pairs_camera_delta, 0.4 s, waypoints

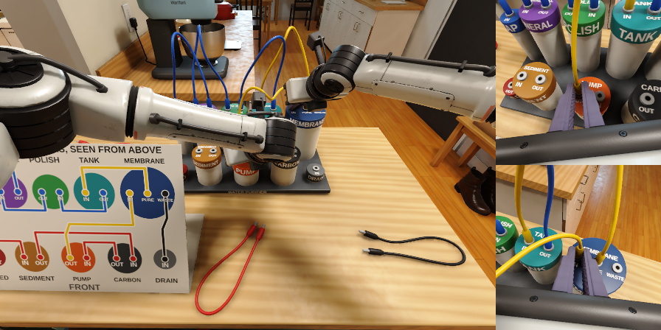R 132 -171 650, -12 -3 99, 98 -13 11, 13. L -21 -30 613, -25 4 97, 94 -23 25, 12. Base. Head 0 43. Camera 509, 0 -73 -68

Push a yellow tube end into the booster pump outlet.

R: position x=+0 y=+1 z=+0 rotation rx=-2.3 ry=+0.2 rz=-0.3 grip=+12 | L: position x=+0 y=+1 z=+1 rotation rx=-0.4 ry=-0.1 rz=+0.0 grip=+12 | base forward=+0 left=+0 turn_left=+0.0
